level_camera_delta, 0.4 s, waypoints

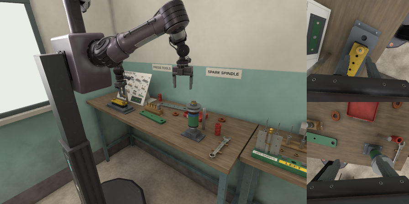R 155 279 907, -1 100 -1, 87 1 -49, 89. L -296 421 1262, 1 100 0, -41 1 -91, 38. Base. Camera 561, -3 37 93, 100 8 0

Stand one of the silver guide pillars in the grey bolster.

R619577458501499499449 L503417524499448501500 B500500500
